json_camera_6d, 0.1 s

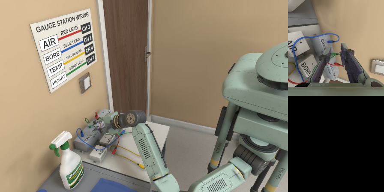R -236 147 929, -82 23 52, -36 -92 -17, 28. Base. Camera 780, 0 -84 -54
{"arm": {"position": [-0.236, 0.147, 0.929], "rotation": [-0.440, 0.323, -0.838, -0.357, -0.919, -0.167], "gripper": 0.028}, "base": [0.000, 0.000, 0.000]}

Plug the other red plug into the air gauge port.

{"arm": {"position": [-0.224, 0.148, 0.925], "rotation": [-0.267, 0.632, -0.727, -0.595, -0.702, -0.392], "gripper": 0.028}, "base": [0.000, 0.000, 0.000]}
